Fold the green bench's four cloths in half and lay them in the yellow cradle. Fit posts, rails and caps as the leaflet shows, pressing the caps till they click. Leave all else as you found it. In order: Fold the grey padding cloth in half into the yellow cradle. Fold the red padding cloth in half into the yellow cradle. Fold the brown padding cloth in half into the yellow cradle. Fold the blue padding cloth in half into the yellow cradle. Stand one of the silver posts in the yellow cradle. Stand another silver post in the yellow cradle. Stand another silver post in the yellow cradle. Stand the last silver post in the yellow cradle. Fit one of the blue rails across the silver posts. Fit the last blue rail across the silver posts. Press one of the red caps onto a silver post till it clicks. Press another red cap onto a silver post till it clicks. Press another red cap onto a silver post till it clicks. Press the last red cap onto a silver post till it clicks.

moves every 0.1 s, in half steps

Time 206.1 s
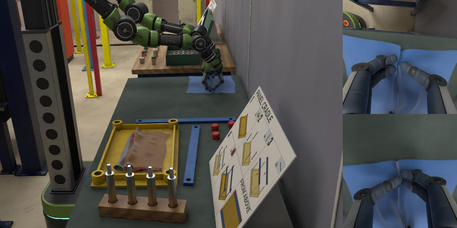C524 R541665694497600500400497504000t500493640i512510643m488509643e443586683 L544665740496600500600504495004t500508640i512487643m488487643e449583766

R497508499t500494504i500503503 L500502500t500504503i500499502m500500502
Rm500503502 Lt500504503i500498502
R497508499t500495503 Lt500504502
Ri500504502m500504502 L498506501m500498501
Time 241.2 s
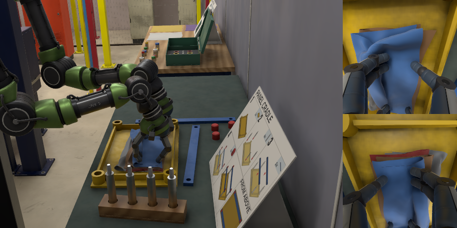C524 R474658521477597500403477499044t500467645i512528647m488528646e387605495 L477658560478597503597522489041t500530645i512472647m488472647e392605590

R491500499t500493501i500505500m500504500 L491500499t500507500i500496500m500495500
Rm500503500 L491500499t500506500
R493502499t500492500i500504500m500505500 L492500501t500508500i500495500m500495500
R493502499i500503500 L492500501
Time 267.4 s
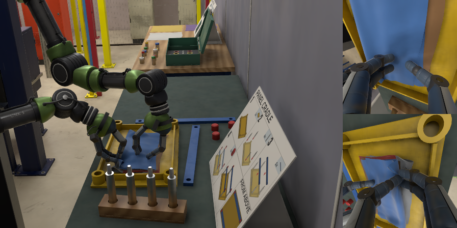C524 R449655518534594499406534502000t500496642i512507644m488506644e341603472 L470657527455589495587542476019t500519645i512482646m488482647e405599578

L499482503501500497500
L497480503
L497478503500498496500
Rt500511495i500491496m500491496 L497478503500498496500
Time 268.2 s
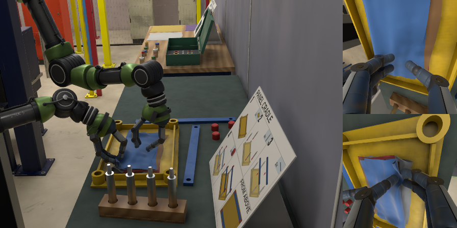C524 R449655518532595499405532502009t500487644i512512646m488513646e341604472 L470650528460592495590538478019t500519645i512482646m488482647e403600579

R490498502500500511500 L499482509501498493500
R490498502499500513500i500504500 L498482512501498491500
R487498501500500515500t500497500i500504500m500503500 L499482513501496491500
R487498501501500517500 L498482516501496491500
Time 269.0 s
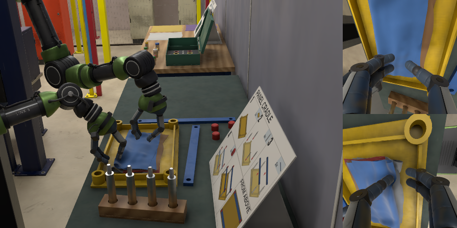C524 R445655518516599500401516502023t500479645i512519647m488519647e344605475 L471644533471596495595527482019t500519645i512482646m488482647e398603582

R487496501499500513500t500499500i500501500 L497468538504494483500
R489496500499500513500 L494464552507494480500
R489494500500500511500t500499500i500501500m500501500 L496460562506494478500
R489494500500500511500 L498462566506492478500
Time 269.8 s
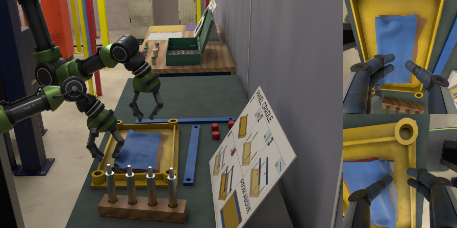C524 R442652518503600500400503503027t500477646i512521647m488521647e347605477 L472634551493600499599507491019t500519645i512482646m488482647e386606590

R495466498500504506500t500499500i500501500m500501500 L507484547504496490500
R493462499500506504500i500501500 L507488543504496490500
R496460500500506504500t500499500i500501500m500501500 L507492536503496492500
R496464500 L506494530501496493500
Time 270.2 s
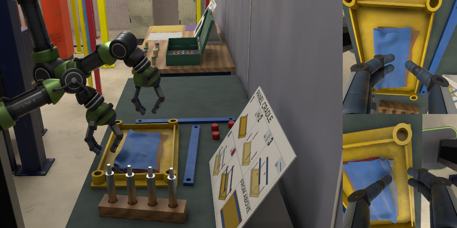C524 R441646518501600500400501507029t500476646i512522647m488522647e348606478 L474632558499600500600501493019t500519645i512482646m488482647e384607592

R497472499499504503500 L505496522
R497482499
hold
hold
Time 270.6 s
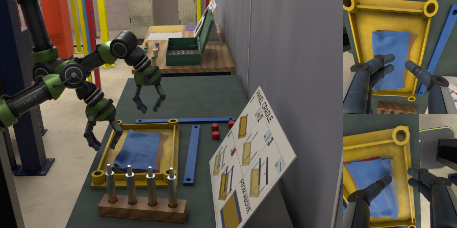C524 R441643517500600500400500508029t500476646i512523647m488523647e349606479 L475632560500600500600500494019t500519645i512482646m488482647e383607593

hold
R501490497500502500500t500496500i500504500m500504500 L499498507t500505500i500496500m500496500
R506482493500506500500t500494500i500507500m500506500 L498496516500498500500t500513500i500488500m500487500
R512468486500512500500m500506500 L501494528500496500500t500520500i500480500m500480500
R517458480499518498500 L500494537500494500500
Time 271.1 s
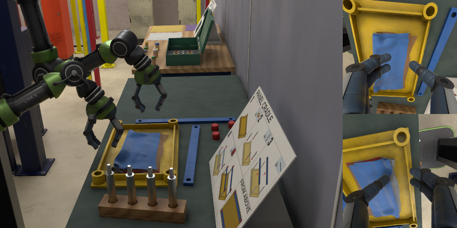C524 R442641516500600500401500511039t500471646i512528647m488527647e351606480 L475631563500600500600500495041t500530646i512472647m488471647e383607593

R524452470499524498500 L501492549500490500500i500490500
R530450463500526500500t500499500 L501492558500486500500
R537452458500530500500 L502490566500484500500
R540456455500532500500 L502492571500482500500
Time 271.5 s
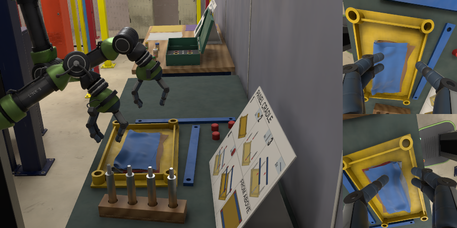C524 R447633511500600500403500525042t500470646i512529647m488529647e356607483 L475630572500600500600500502060t500539646i512462646m488462647e382607595

R544464451500534500500 L504492576500480500500
R547470446500536500500 L504492581502478499500
R553476441498540501500 L503492590502474499500
R559480434497542499500 L504494596502468499500
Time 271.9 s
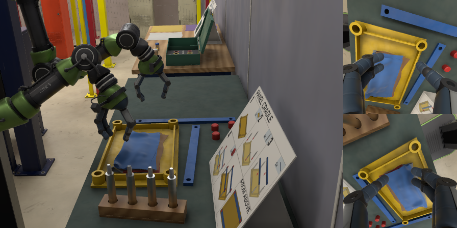C524 R455628502500600501410500544042t500470646i512529647m488529647e364608487 L477629585500600500599500514060t500539645i512462646m488462647e381607596

R565482427497546499500 L503494605500464500500
R569484423497546499500 L504496607500462500500
R571486422500546500500 L503496610500462500500
R569488423500546500500 L504496607502462499500
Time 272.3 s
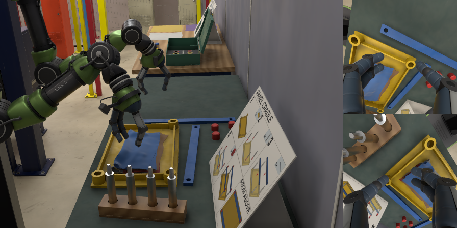C524 R467625490500600500425500566042t500470646i512529647m488529647e377607489 L478628603500600499594500535060t500539645i512462646m488462647e382607598

R566492424499544498500 L502496603503464501500
R563494428497542499500 L500498598503466501500
R561496429497540499500 L498502594502468499500
R561498429498538501500 L497506590502468499500
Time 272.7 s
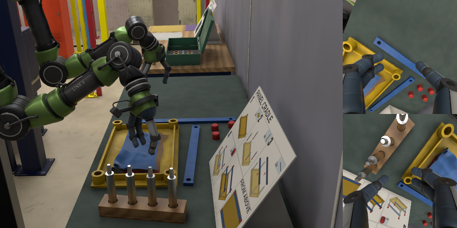C524 R477624479500600500442500581042t500470646i512529647m488529647e390605489 L478628618499600499586501551060t500539645i512462646m488462647e385607600

R558500428500538500500 L498506588502470499500
R557500430499536498500 L499508585502472499500
R552500437499532498500 L497512581502474499500
R545500446497528499500 L495512576500476500500
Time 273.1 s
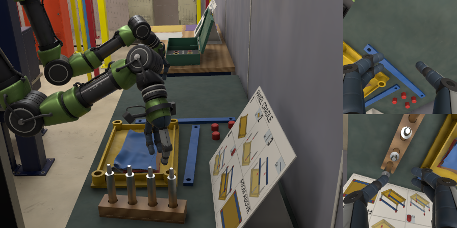C524 R488624465500600500463500593042t500470646i512529647m488529647e401601486 L478630634500600500575500567060t500539645i512462646m488462647e388606602

R533502460499524498500 L494514568500478500500
R523504473499520498500 L495512561500480500500
R514510481500516500500 L494516552502482499500
R510520487500512500500 L495514544502486499500
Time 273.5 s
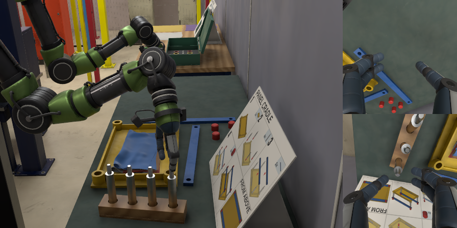C524 R493625460500600500475500597042t500470646i512529647m488529647e407598484 L478633645500600499566501575060t500539645i512462646m488462647e390606604

R506528493 L494512533502490499500
R503536497 L496508521500492500500
R499544498 L497506512
R497550499 L497502508500496500500
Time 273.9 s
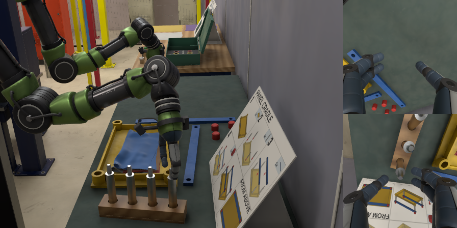C524 R494631459500600500478500598042t500470646i512529647m488529647e407598484 L478635650500600499562501579060t500539645i512462646m488462647e390606605

R498552501 L497502503
R496552502
R498548501 L498502501
R496544500
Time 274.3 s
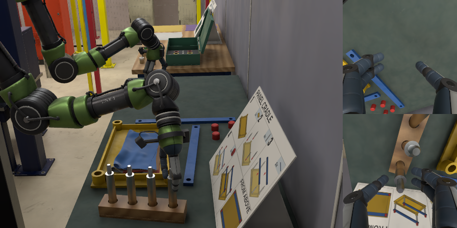C524 R494640459500600500478500598042t500470646i512529647m488529647e405599484 L478635650500600500561500579060t500539645i512462646m488462647e390606605

R497538499 L496502502
R497534499
R497526499 L496500500
R497518499
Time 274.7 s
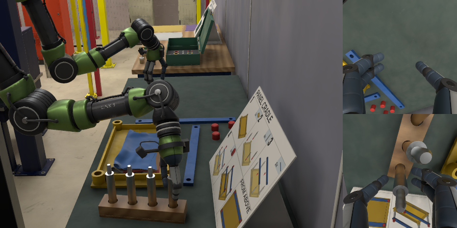C524 R494646459500600500478500598042t500470646i512529647m488529647e404599484 L477635651500600500561500579060t500539645i512462646m488462647e390606605

R498510501
hold
hold
hold
R497498497t500504500i500495500m500495500
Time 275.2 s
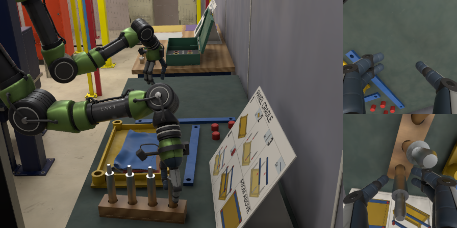C524 R494647459500600500478500598042t500470646i512529647m488529647e404599484 L477635650500600500561500579060t500539645i512462646m488462647e390606605

Rt500504499i500497499m500497499
Rt500503500i500496500m500497500
Rt500505500i500495500m500495500
hold
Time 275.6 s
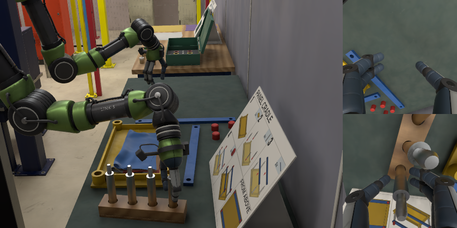C524 R494647459500600500478500598034t500474645i512525647m488525647e404600484 L477635650500600500561500579060t500539645i512462646m488462647e390606605

Rt500505500i500495500m500495500
Rt500505500i500495500m500495500
Rt500505500i500495500m500495500
Rt500505500i500495500m500495500
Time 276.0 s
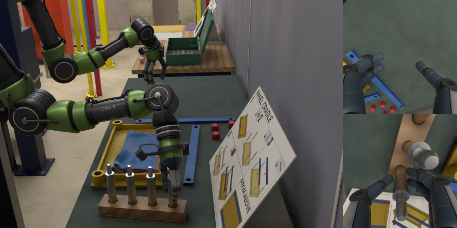C524 R494647459500600500478500598022t500480645i512519647m488519647e404600484 L477635650500600500561500579060t500539645i512462646m488462647e390606605

Rt500505500i500495500m500495500
Rt500505500i500495500m500495500
Rt500501500i500494500m500494500
Rt500504499i500497499m500497499
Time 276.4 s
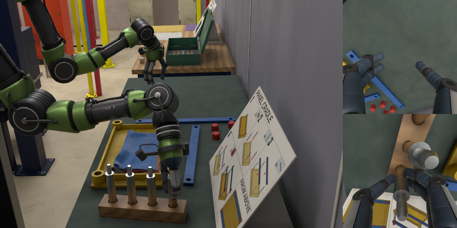C524 R494647459500600500478500598015t500483646i512515647m488516647e404600484 L477635650500600500561500579060t500539645i512462646m488462647e390606605

Rt500510496i500493497m500493497
Rt500517492i500490495m500489495
Rt500517492i500489495m500488495
Ri500488495m500487495
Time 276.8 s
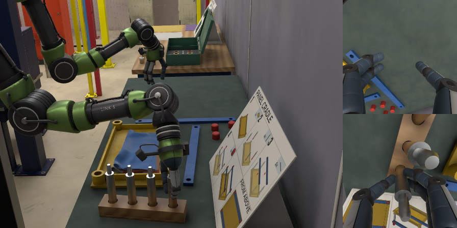C524 R494648459500600500478500598011t500486645i512514647m488514647e404600484 L477635650500600500561500579060t500539645i512462646m488462647e390606605

Rt500515494i500487495
hold
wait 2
R499494498
R497490499
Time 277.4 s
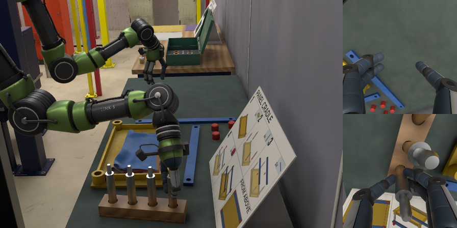C524 R494647459500600500478500598011t500486645i512514647m488514647e404600484 L477635650500600500561500579060t500539645i512462646m488462647e390606605

R497486499500502500500
R497484499
R498482501
R500478500
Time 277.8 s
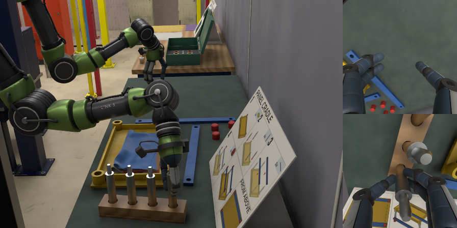C524 R494645459500600500479500598011t500486645i512514647m488514647e404599484 L477635650500600500561500579060t500539645i512462646m488462647e390606605

R498476501
R498474501
R498472501
R498470501
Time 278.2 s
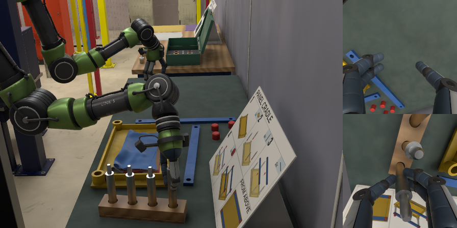C524 R494641459500600500479500598011t500486645i512514647m488514647e405599484 L477635650500600500561500579060t500539645i512462646m488462647e390606605

R498468501
R498466501
R498466501
R497468508500498500500
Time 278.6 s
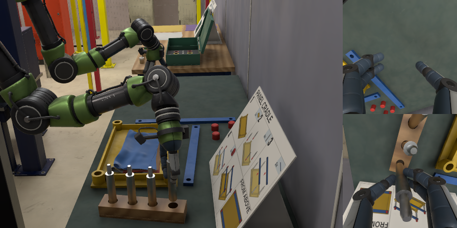C524 R494636459500600500479500598011t500486645i512514647m488514647e406599484 L477635650500600500561500579060t500539645i512462646m488462647e390606605

R496472517500496500500
R494474533500492500500
R493476544500490500500
R491480556500486500500
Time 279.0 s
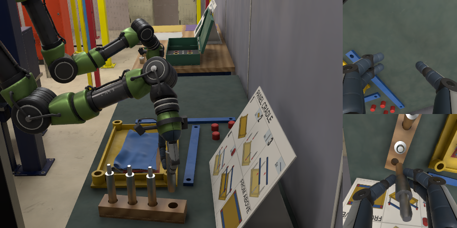C524 R493631465500600500474500597011t500486645i512514647m488514647e405599485 L477635650500600500561500579060t500539645i512462646m488462647e390606605

R494484563500484500500
R494488572500482500500
R496490582500482500500t500514494i500485494
R495492596501478502500
